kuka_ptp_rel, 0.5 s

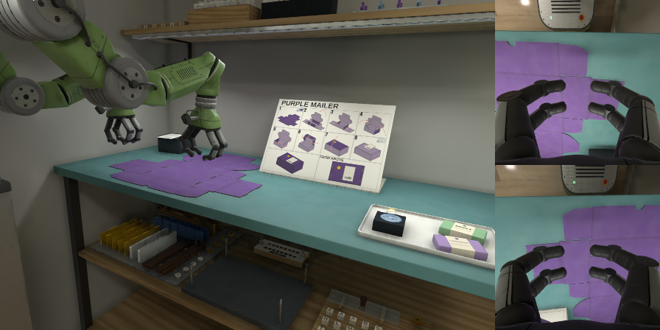R joints -1 -37 74 67 53 -131 -40, 416 -172 102, 0 9 -100, 0 100 9, 33, tips 18 -25 131, 18 25 131, -18 25 131, -18 -25 131. L joints -2 -24 50 86 65 -147 -26, 415 162 102, 0 -9 -100, 0 100 -9, 33, tips 18 25 131, 18 -24 131, -18 -24 131, -18 25 131. Torso joints 832. Base. Camera -308 -733 320, 84 47 -25, 50 -87 3

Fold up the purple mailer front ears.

R: PTP_REL {A1 3.50, A2 0.35, A3 -9.52, A4 2.37, A5 -4.03, A6 10.75, A7 -10.43}
L: PTP_REL {A1 2.19, A2 1.63, A3 -12.42, A4 3.53, A5 -8.20, A6 14.54, A7 -12.98}
L: GRIP(32.5)
